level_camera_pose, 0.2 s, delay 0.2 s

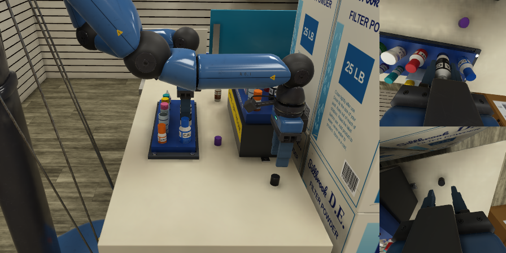R 230 474 681, -1 100 0, 0 0 -100, 42. L -7 475 910, 0 100 0, -1 0 -100, 34. Base. Camera 566, 1 50 87, 100 -1 0
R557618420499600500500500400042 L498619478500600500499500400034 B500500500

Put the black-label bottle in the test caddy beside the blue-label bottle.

R557628421500600500500500400042 L498619478500600500499500400000
